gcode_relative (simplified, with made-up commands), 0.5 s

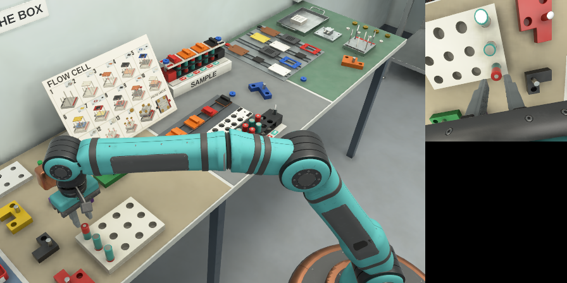R 479 776 107, 0 0 -100, -30 95 0, 27. Camera -273 859 1030, 62 -39 -68, -51 -86 3

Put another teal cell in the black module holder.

G91 G1 X0.0 Y-0.2 Z-39.1
